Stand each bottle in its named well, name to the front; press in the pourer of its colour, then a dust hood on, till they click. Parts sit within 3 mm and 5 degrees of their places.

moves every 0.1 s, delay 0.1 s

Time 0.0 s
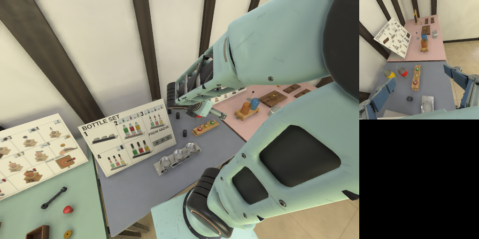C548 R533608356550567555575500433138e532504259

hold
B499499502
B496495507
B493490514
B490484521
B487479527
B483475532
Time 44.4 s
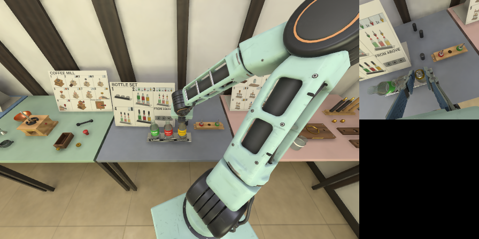C548 R503639369502586551600500496029e554518299

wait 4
R500500500
hold
hold
hold
R500500500500500500519
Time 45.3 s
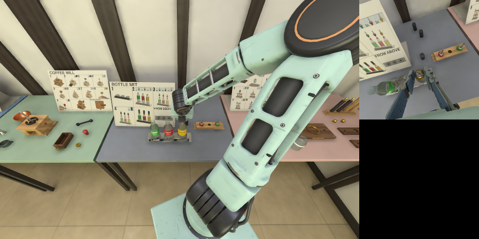C548 R503639369503586550600500496029e553517297

hold
hold
hold
hold
R500492501
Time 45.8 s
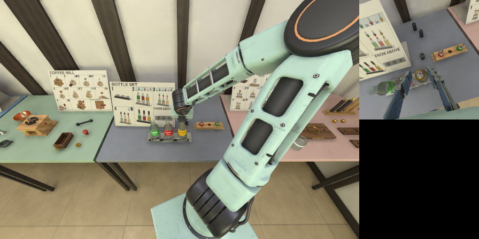C548 R503639369503586550600500496048e553517297

R500483504
R502480516500499500500
R506482532501498500500
R516494539501498501500e520514513
R527508537502498500500e525520517
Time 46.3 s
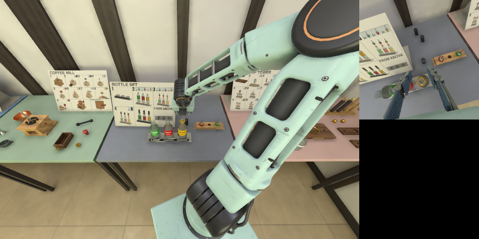C548 R504631376502586551600500497048e554516294

R537524526502497500500
R542534514503497500500
R544540504503497500500e533524505
R541541497503497500500e539530502
R535537494502497500500e537531500
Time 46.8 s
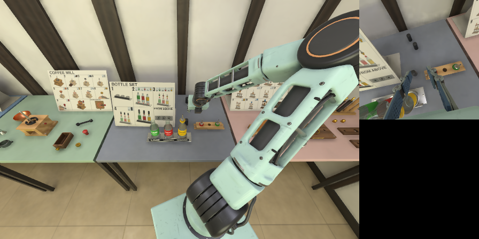C548 R524644388499584554600500502048e569528301

R526530494502498500500
R517523496
R510516498501499500500
R504508499
R501503500
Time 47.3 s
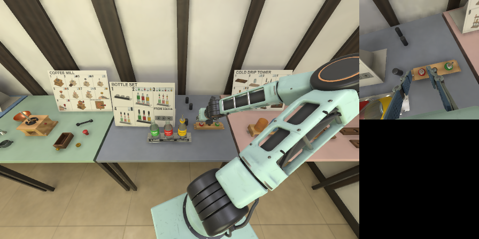C548 R536660386496583556600500506048e584542301

hold
R500500500
hold
R500506502
R500514505
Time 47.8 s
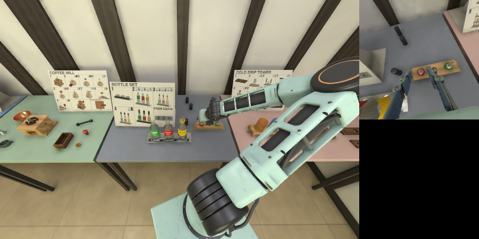C548 R537661387496583556600500506048e585543301

R500520507
R500523508500500500497
R500521507500501500500
R500517506500503500496
R499512504
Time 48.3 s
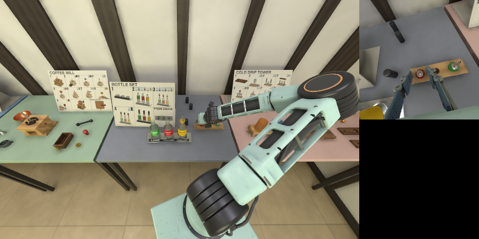C548 R537671390497583556600500505044e588554307

R500508502500501500474
R501504501500499500500
R500501500500498499500
R500501500500498500500
hold
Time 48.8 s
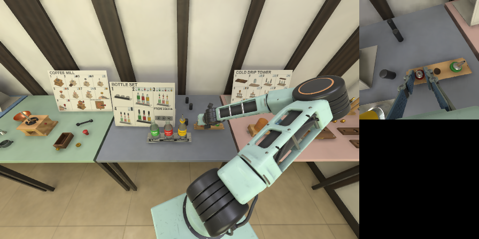C548 R537674391497583556600500505030e588557310

R500501500
hold
R500500500
R500491500
R499479500
R492464497e484465489
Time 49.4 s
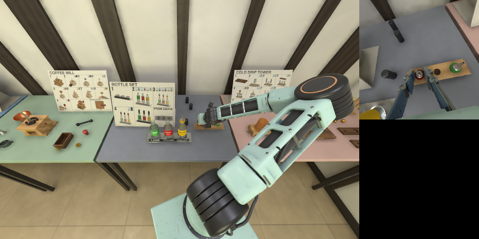C548 R537672391496583556600500506029e588556309

R483453494e476455485
R470451492e468453488
R459454492e463457492
R455456494e461462494
R454456496e461466491
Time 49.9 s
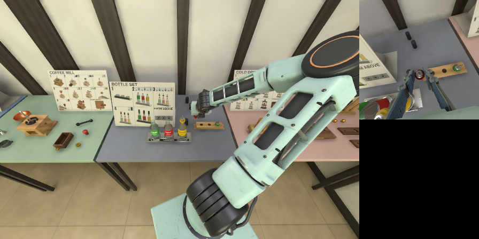C548 R522647387497583556600500506029e574533302

R453460492e464471490
R451465486e467476489
R451475478e470481492
R451487471e472486497
R459498472e477492502
